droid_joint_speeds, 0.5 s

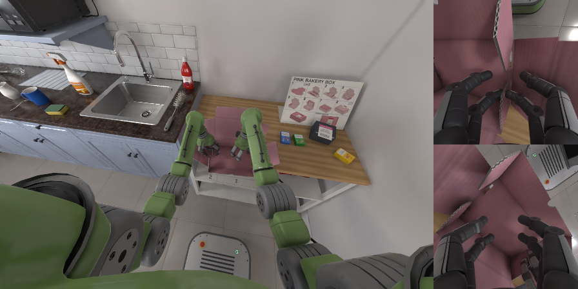R joints -17 9 55 45 57 -141 -72, 550 -39 893, -2 5 -100, -81 58 4, 51, tips 19 -38 147, 18 29 147, -18 30 147, -18 -30 147. L joints -1 9 40 57 64 -131 -34, 568 123 847, 2 -27 -96, -5 96 -27, 46, tips 18 31 146, 18 -31 147, -18 -8 145, -18 6 143. Torso joints 700. Base. Camera 107 13 1539, 60 10 -80, 17 -99 0

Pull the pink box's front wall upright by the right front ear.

[0.22, -0.35, 0.55, -0.16, 0.14, -0.09, 0.92, 0.79, 0.000, 0.018, 0.000, 0.000, -0.002, 0.000, 0.000, -0.004, 0.000, 0.000, 0.004, 0.000, -0.14, 0.03, 0.01, -0.03, -0.23, -0.07, 0.12, 0.63, 0.000, 0.000, 0.000, 0.000, 0.000, 0.000, 0.000, 0.000, 0.000, 0.000, 0.000, 0.000, 0.000, 0.000, 0.000, 0.000]
